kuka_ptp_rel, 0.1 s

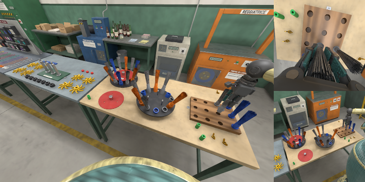R joints 122 64 58 108 102 83 -39, 694 -404 163, 1 1 -100, 98 -22 1, 26. Torso joints 621. Base. Camera 131 22 627, 72 21 -67, 28 -96 0

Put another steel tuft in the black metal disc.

PTP_REL {A1 0.75, A2 0.51, A3 0.28, A4 2.88, A5 -0.04, A6 -0.33, A7 0.86}
GRIP(0.3)
